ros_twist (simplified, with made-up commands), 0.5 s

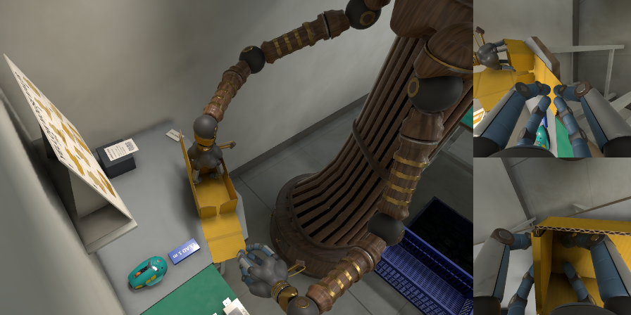R 710 66 821, 2 -13 -99, 55 83 -9, 67, tips 0 -45 179, 37 0 176, 0 42 174, -45 0 179. L 597 443 834, 33 -81 -49, -78 5 -62, 14, tips 0 17 179, 18 0 179, 0 -17 179, -18 0 179. Base. Camera 751 856 1808, -14 -65 -75, -99 14 6

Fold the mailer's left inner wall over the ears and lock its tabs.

right_twist: {linear: {x: 0.000, y: 0.000, z: 0.000}, angular: {x: 0.00, y: 0.00, z: 0.00}}
right_gripper: {position: 0.067}
right_thumb: {thumb_x: 0.000, thumb_y: 0.000, thumb_z: 0.000}
right_index: {index_x: 0.000, index_y: 0.000, index_z: 0.000}
right_middle: {middle_x: 0.000, middle_y: 0.000, middle_z: 0.000}
right_ring: {ring_x: 0.000, ring_y: 0.000, ring_z: 0.000}
left_twist: {linear: {x: -0.001, y: -0.030, z: -0.152}, angular: {x: -0.22, y: -0.09, z: 0.09}}
left_gripper: {position: 0.015}
left_thumb: {thumb_x: 0.000, thumb_y: 0.000, thumb_z: 0.000}
left_index: {index_x: 0.000, index_y: 0.000, index_z: 0.000}
left_middle: {middle_x: 0.000, middle_y: 0.000, middle_z: 0.000}
left_ring: {ring_x: 0.000, ring_y: 0.000, ring_z: 0.000}
cmd_vel: {linear: {x: 0.000, y: 0.000}, angular: {z: 0.000}}
